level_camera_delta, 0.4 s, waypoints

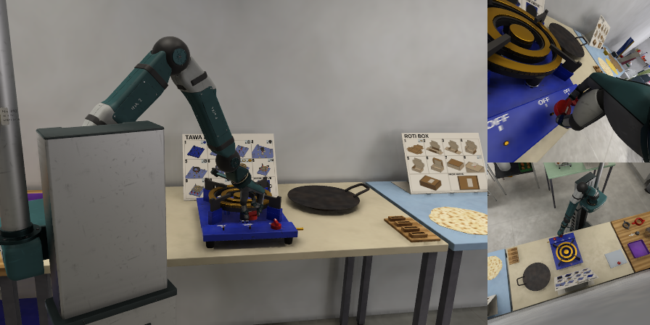R 44 534 1325, 0 100 0, 80 0 60, 18, tips 15 24 124, 15 68 125, 7 45 63. Base. Camera 1464, 1 26 97, 100 -3 0

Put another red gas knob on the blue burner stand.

R496519501500499500485t501514497i502485496m500500500
